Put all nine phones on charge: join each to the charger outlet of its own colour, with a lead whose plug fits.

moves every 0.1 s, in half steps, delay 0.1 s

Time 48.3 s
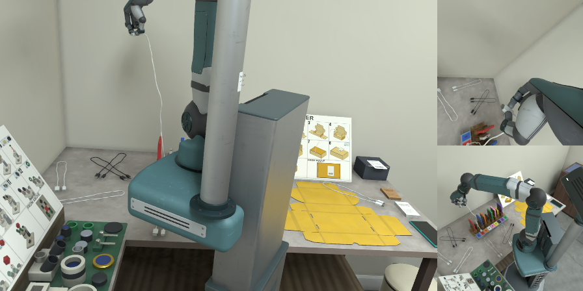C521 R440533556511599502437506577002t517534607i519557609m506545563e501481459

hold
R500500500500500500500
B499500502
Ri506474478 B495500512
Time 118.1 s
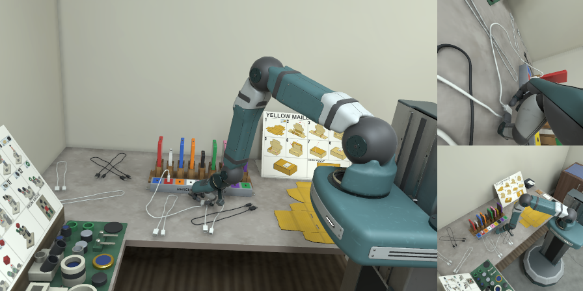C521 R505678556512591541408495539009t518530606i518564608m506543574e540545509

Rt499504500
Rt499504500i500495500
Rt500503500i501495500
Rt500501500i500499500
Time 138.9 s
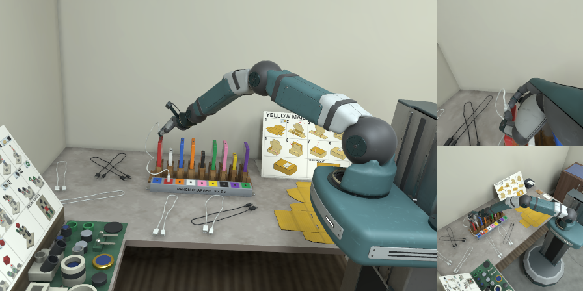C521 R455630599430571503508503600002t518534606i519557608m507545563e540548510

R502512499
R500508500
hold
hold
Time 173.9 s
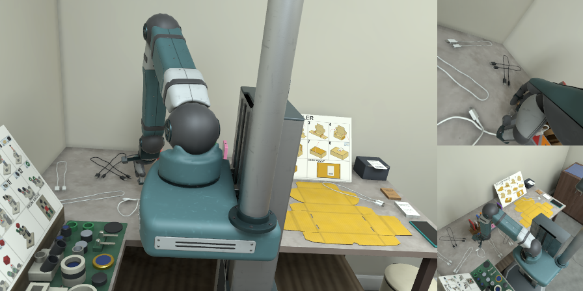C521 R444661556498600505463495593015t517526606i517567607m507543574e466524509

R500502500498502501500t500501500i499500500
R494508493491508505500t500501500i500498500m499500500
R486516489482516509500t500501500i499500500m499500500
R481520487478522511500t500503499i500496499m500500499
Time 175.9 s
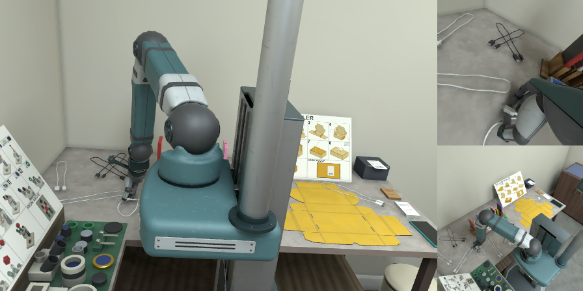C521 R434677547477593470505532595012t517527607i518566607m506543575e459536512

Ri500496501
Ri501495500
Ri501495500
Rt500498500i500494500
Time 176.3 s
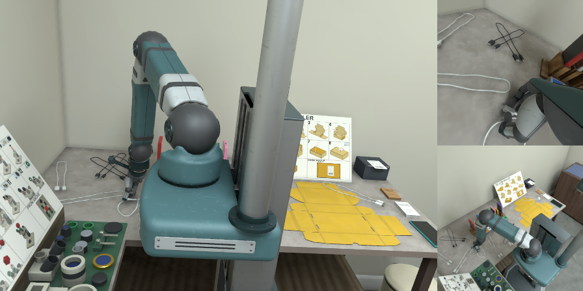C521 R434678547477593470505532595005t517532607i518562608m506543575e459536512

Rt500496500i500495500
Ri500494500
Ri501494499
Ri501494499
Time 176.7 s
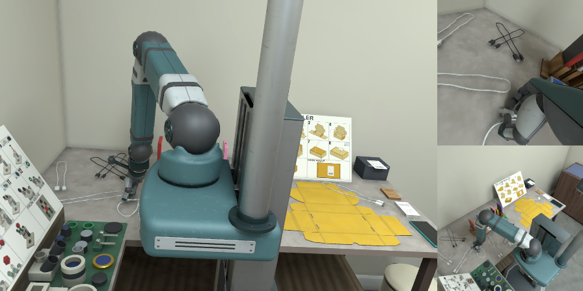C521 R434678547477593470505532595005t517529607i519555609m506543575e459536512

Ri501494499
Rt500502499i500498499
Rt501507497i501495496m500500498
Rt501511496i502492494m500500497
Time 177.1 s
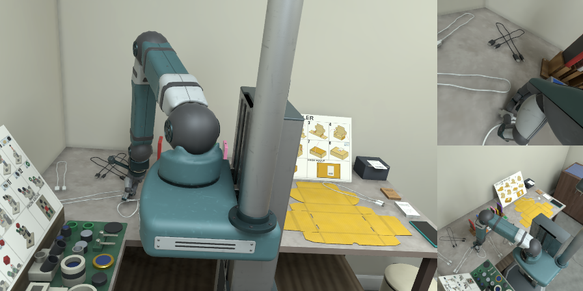C521 R434678547477593470505532595004t517528607i519552609m506543575e459536512

Rt501512495i502489493
R500502500m500500497
Rm500500497
Rm500500497
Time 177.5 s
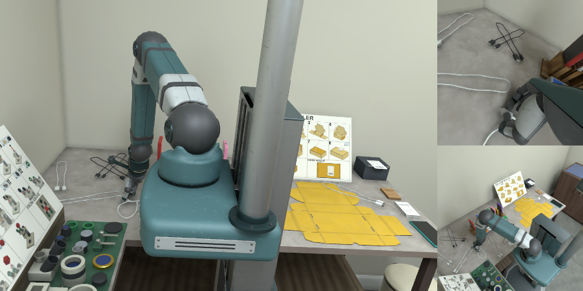C521 R434678547477593470505532595002t518531609i520554609m506543571e459536512

hold
Rt500510493m500500497
hold
R501502502504496499500t500508494i501490494m500500497
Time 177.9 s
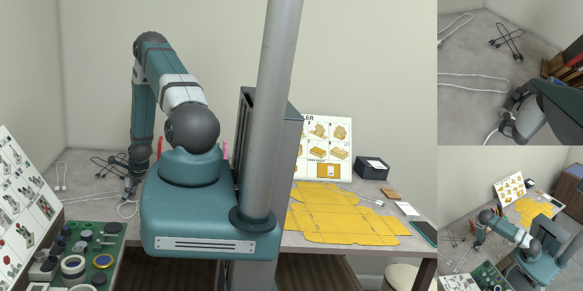C521 R434678547477593470505532595002t519531609i520554609m506543568e459536512

R502502508510490499500t500506495i500492495m500500497
R503502510515488500500
R503502510515486500500t499505495i502493496m500501498
R502502508518484499500m500501498
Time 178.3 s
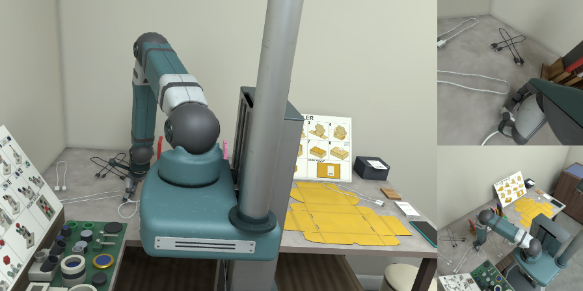C521 R435678549479595476497524597002t520531609i519554609m506543564e459537513

R501504502525482501500t498504495i501494497
R499506498528484502500m500501499
R499508498526486503500t499505496i500492496
R499508498520492503500
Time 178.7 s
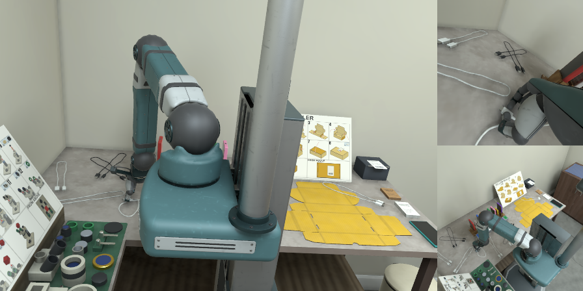C521 R435678550480598491485506599003t519532607i519555609m506545563e459539513

R499508498511496503500m500500501
R499508498504498501500
hold
Rt498504497
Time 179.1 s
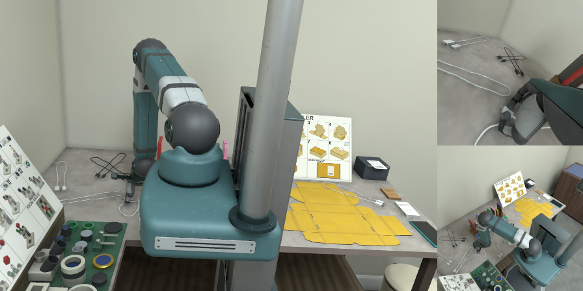C521 R435679550480598498482498598003t520532608i518555609m506545563e459541514

hold
hold
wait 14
R502502499500500500500t499505497m500500501
R502498499t499508495i502488493
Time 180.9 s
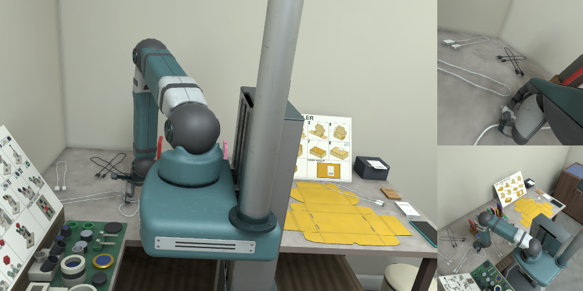C521 R435679550480598498482498598003t519532608i518555610m506545563e459541514

R500490500t499510494i503486492
R500478500m500500499
R503450491496504501500
R505428482490508503500i502486491
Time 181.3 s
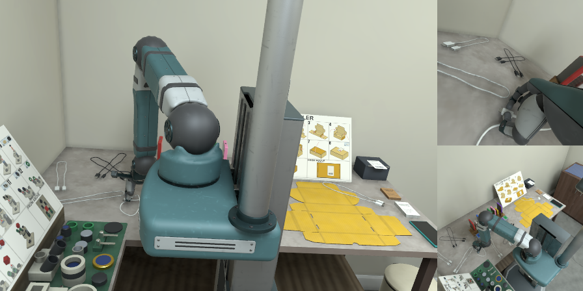C521 R435676550480598498482498598002t518532608i519555610m506545564e459539513

R506442486485516506500
R508470491479524508500
R508488498478526509500
R508490498478528509500
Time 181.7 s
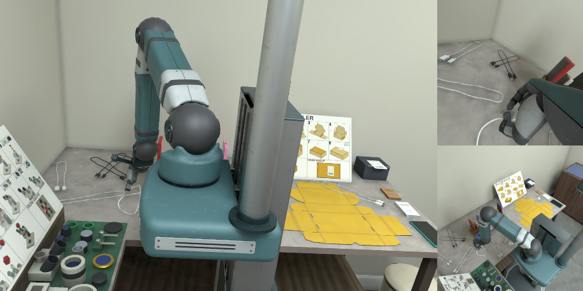C521 R436665547475596491493508599002t518532608i519555610m506545563e462526509

R510490497479528506500
R512490497479528506500
R510490497479528506500
R510490497478528504500
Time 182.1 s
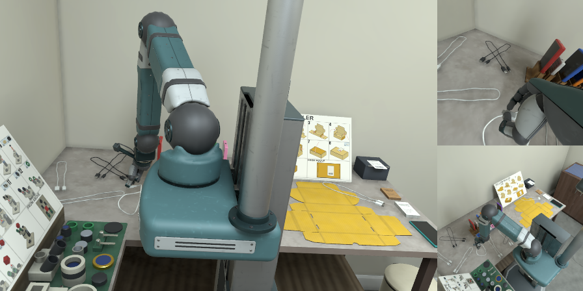C521 R438662546466592482514524596002t518532608i519555610m506545563e464523507

R510490497480530504500
R510490497480530504500
R509490495480530504500
R509490495482530501500
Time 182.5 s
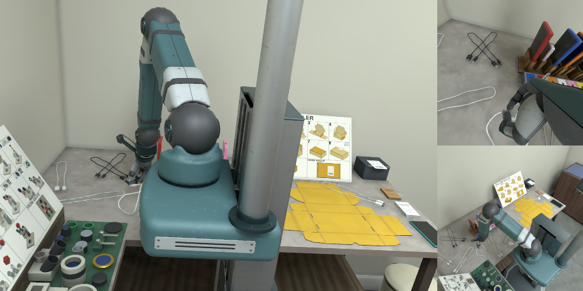C521 R439660545458587476533539586002t518532608i519555610m506545563e465520506

R509490495482530501500
R509490495482530501500
R509490495481530499500
R509490495483530499500
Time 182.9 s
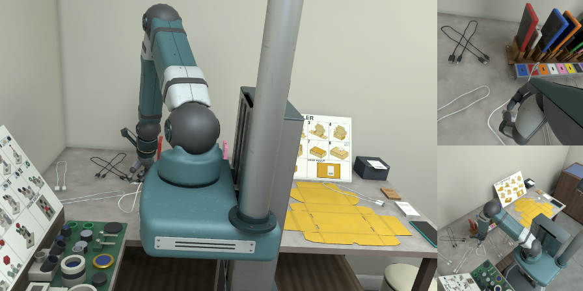C521 R441658543450583475551551569002t518532608i519555610m506545563e467518505

R508488493483532499500
R508488493482532497500
R508490493482530497500
R508490493484530494500
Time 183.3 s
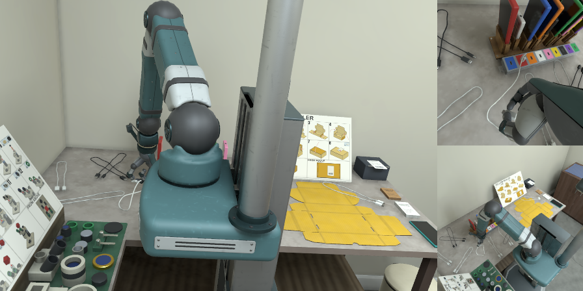C521 R443655542445580477566558548002t518532608i519555610m506545563e468516504

R507488494484532494500
R507488494483532492500
R507488494485530492500
R507488494485530492500
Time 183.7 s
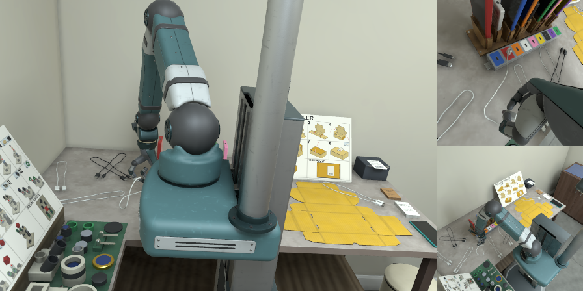C521 R444653541443580480577560523002t518532608i519555610m506545563e468515504

R507488494485532490500
R507488494485532490500
R506490492486530487500
R506488492486530487500
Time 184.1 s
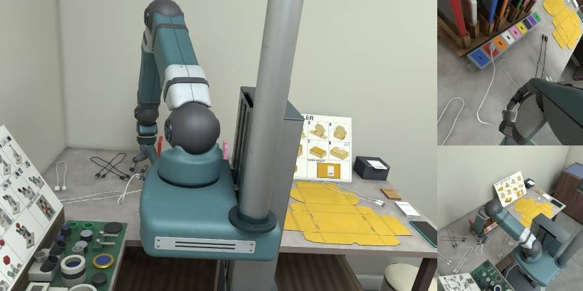C521 R446650540445582485583555496002t518532608i519555610m506545563e468515503

R505488494488530487500
R505488494487530485500
R506488492487528483500
R506488492487528483500
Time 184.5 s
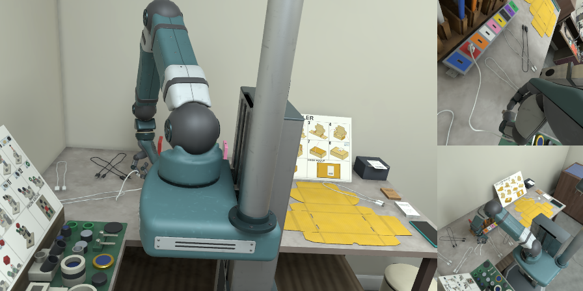C521 R447648538450586489584545471002t518532608i519555610m506545563e467515503

R505488494489528483500
R505488494490528480500
R504488493490528480500
R505488494490528480500
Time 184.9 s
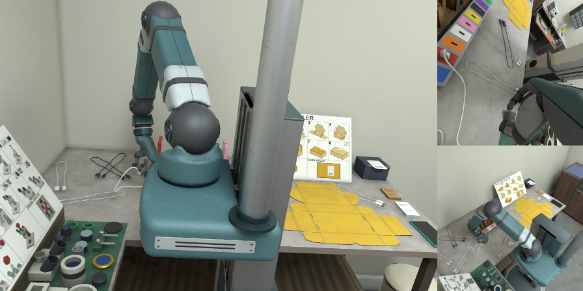C521 R449645537460591491581531450002t518532608i519555610m506545563e466517504

R505488494489526478500
R505488494489526478500
R505488494491526476500
R502488493493524475500
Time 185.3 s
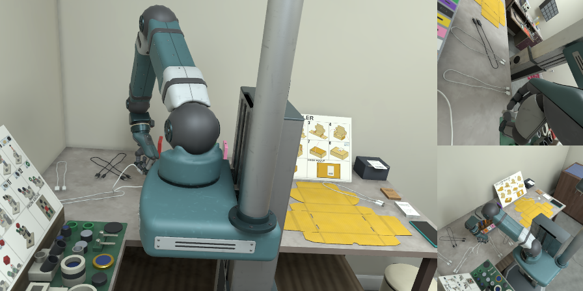C521 R450643535473596491572513432002t518532608i519555610m506545563e464519505

R502488493493524475500
R505488494493522475500
R503494497495512485500
R502498499
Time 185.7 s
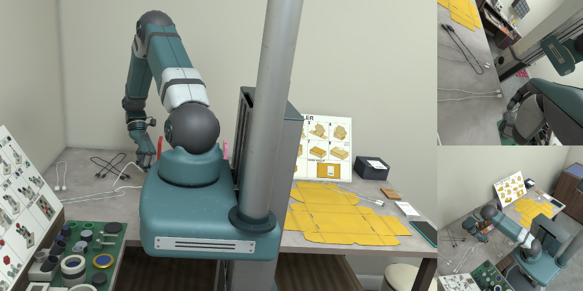C521 R451640534490599488559497419002t518532608i519555610m506545563e462523507

R500500500500500500500
hold
hold
B495500500
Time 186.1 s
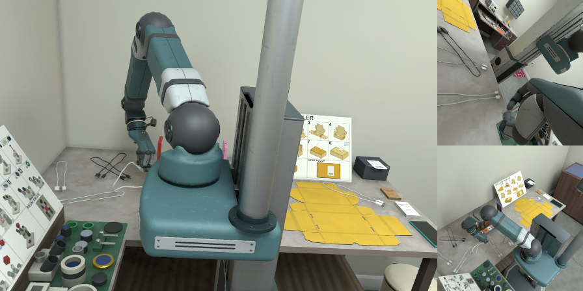C521 R452640534492599488557495418002t518532608i519555610m506545563e462523507

B486500500
B476500500
B467500500
B459500500
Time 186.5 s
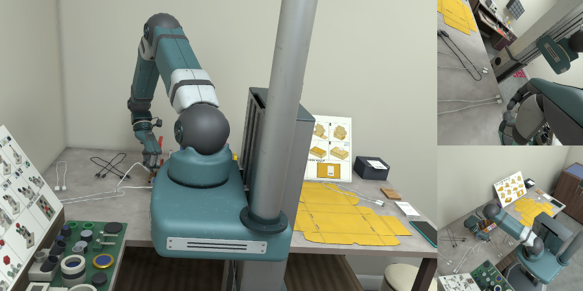C521 R459640534492599488558495418002t518532608i519555610m506545563e468523507

B452500500
B445500500
B440500500
B436500500
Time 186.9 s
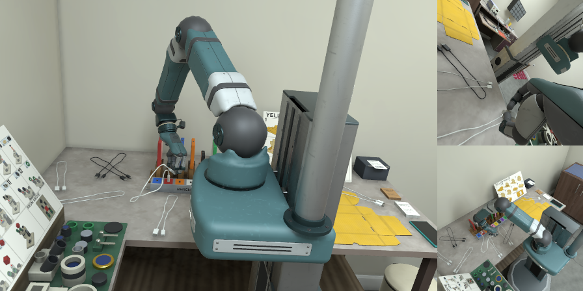C521 R481640535492599488558495418002t518532608i519555610m506545563e488523508

B433500500
B432500500
B433500499
B434500499
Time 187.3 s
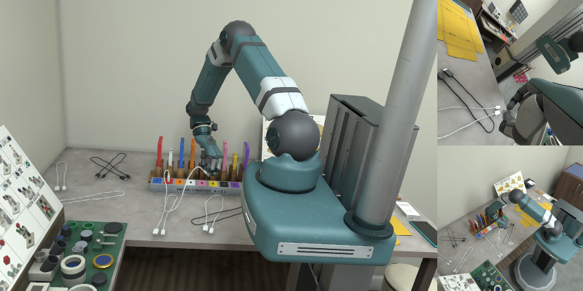C521 R511640537491599488558495418002t518532608i519555610m506545563e517523510

B437500500
B442500500
B447500500
B454500500
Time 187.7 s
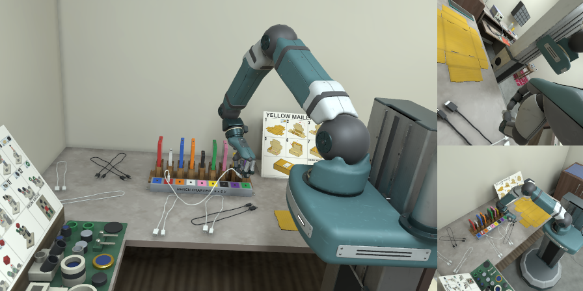C521 R538640538491599488557495418002t518532608i519555610m506545563e545523511

B462500500
B471500500
B480500500
B489500500
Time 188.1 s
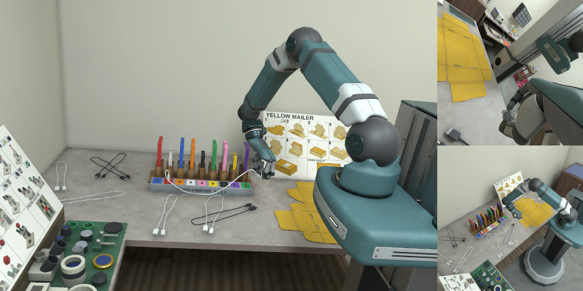C521 R553640539491599488557495418002t518532608i519555610m506545563e563523512

hold
hold
hold
hold
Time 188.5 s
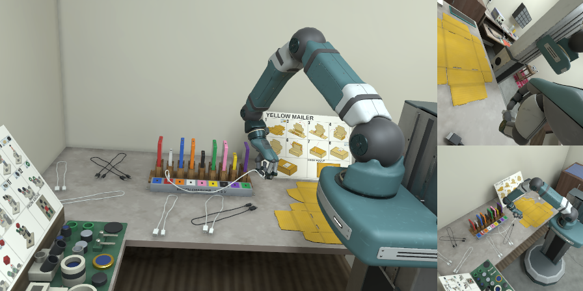C521 R555640539491599488557495418002t518532608i519555610m506545563e565523513

hold
R509538487
R515576475500502500500
R521588471
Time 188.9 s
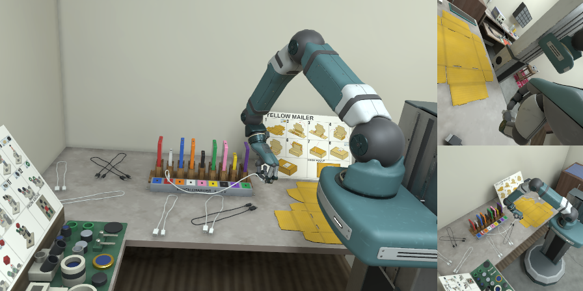C521 R556646537491599488557495418002t518532608i519555610m506545563e565525513

R519586472
R515586473
R506584477
R489568491500496500500
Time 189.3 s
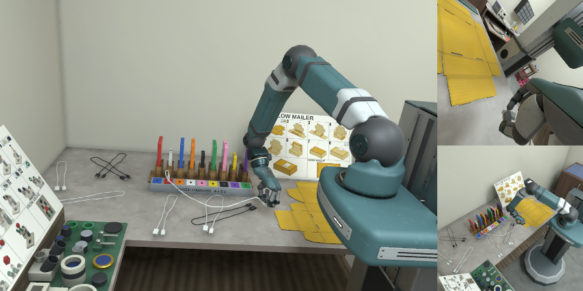C521 R560665531491599488557495418002t518532608i519555610m506545563e563536518

R471550502500492500500
R474538504
R486530502
R494516502502498501500
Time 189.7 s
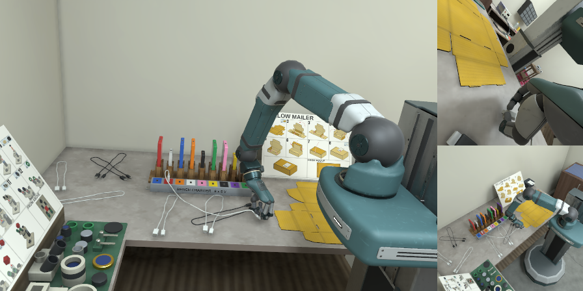C521 R555676531493599487560494420002t518532608i519555610m506545563e559547520

hold
R500500500500500500500
hold
hold
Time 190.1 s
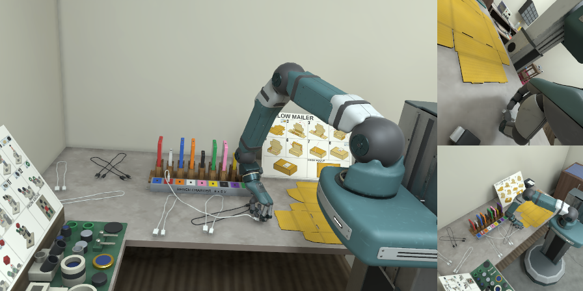C521 R555677531492599487560495420002t518532608i519555610m506545563e558549520

R501500502t500508495i502489493
Rt500503499i501496498
R500492500t500499500i500501500
R500478500t500496500i499504500
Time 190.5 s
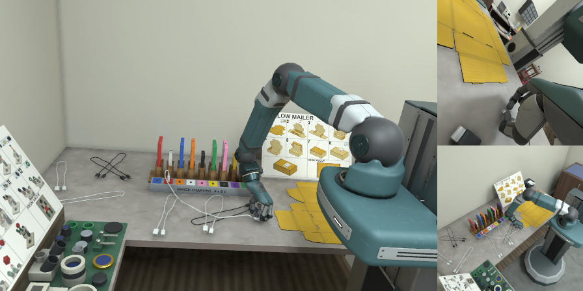C521 R555677531492599487560495420002t518532608i519555610m506545563e558549520

R500458500t500494501i499506500
R500446500t499488500i498516498m500499505
R500462500t499495500i498512498m500498507
Rt499498498m500499509
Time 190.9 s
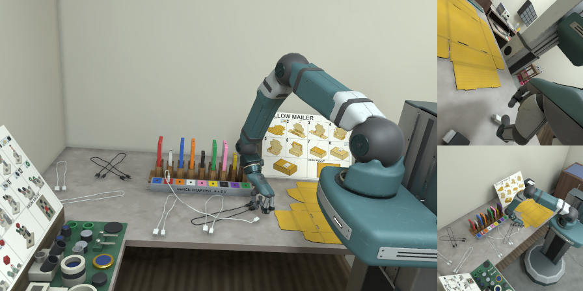C521 R555668532492599488560495420015t518524609i518565609m506544565e559542518

R500498500t500502498
Ri500500499m500501504
R500500500501496504500t500501499i500499499m500500503
R501502504504482522500t500504499i501496499m500500501
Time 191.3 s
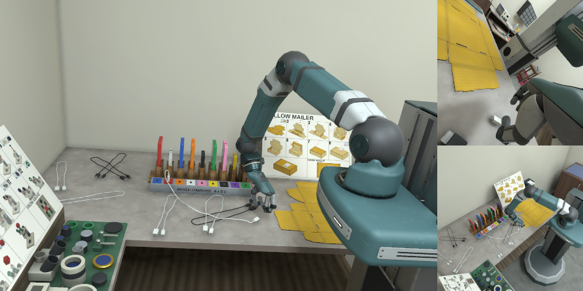C521 R555667531492599487561495421017t518524607i517569608m506544573e559540518

R504502507507464538500t500503500i500498500m500500501
R507500508509456543500t500503499i501497499m500500499
R507500508511452543500t500499500i500500501m500500501
R503500510512450540500t500502499i501496499m500500499
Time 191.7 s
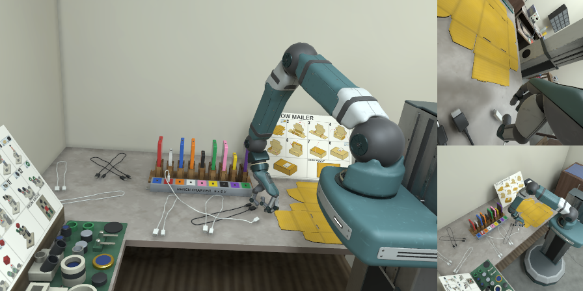C521 R555667533468594487578518440012t518527606i518567607m506543574e563534517

R501500510515448537500t500499501i500501501m500500501
R500502508516446533500
R500502508517446530500t500499501
R499500511521444527500
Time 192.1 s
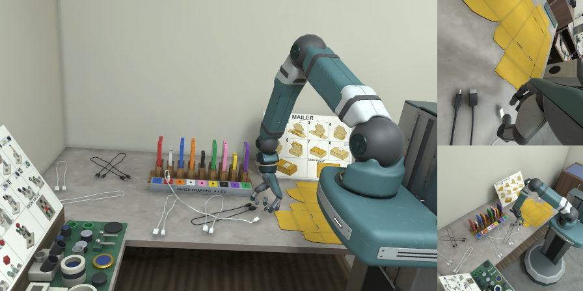C521 R554667535450584480586546477013t517527606i518567608m506543574e568528516

R499500511521444523500
R499500511521442521500
R498500509522440517500
R497500509525442514500
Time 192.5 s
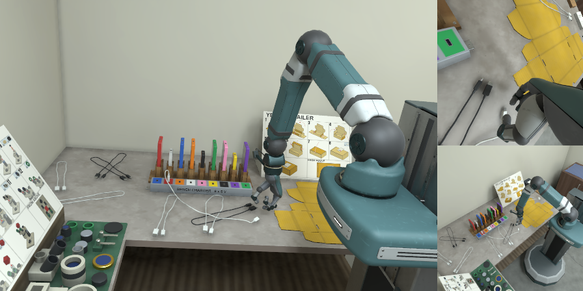C521 R554667537447579470577560522013t517527607i518567608m506543575e571525516

R497500509526442511500
R497498509525442507500
R497498509526442505500
R496498507528440502500
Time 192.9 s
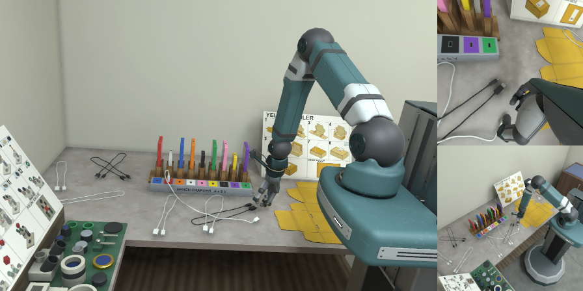C521 R554667539456582464553556563013t517527607i518567608m506543575e572523515

R495498506529440498500
R495498506528442496500
R493500506529444493500
R493500504531444491500
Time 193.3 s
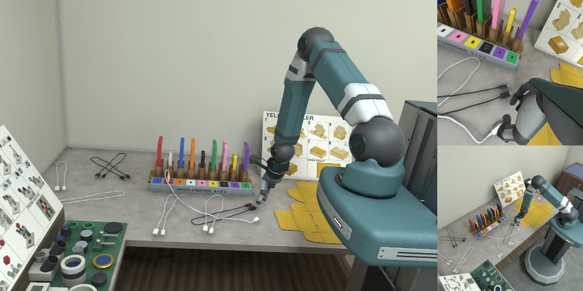C521 R554667541474590466518539590013t517527607i518567608m506543575e572523515

R495498504532444488500
R495498504531446487500
R492500502533446486500
R494500502535448484500
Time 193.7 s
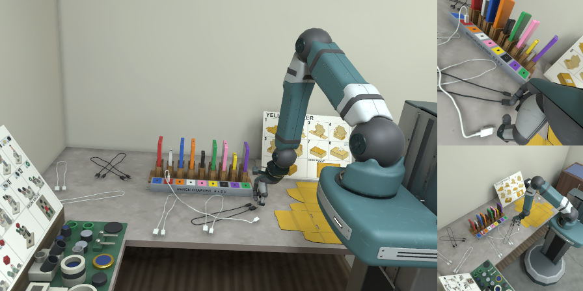C521 R553667542494598482480516597013t517527607i518567608m506543575e570523515

R494500502534448482500
R496500499536450479500
R496500499534454480500
R498502501521472487500
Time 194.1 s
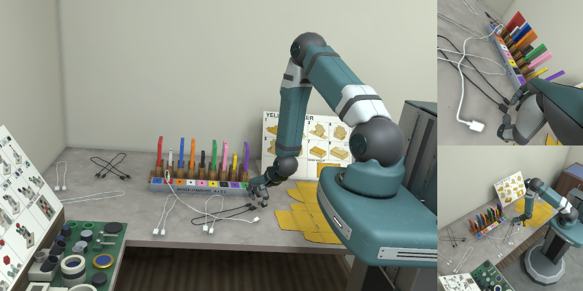C521 R553667544510599510445497583013t517527607i518567608m506543575e567527515

R498502501
hold
hold
R500516471499500502500
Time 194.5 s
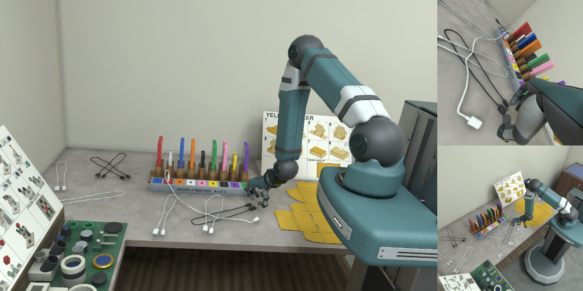C521 R553667544513598517438495579013t517527607i518567608m506543575e566528516

R500530442497500503500
R500532442497500503500
R500528458497500503500
R501526475
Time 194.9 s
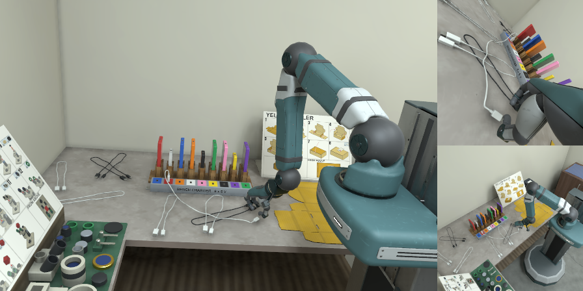C521 R553673534511598515438495579013t517527607i518567608m506543575e563534517

R501524489
R499520496
R499512498
R500506500
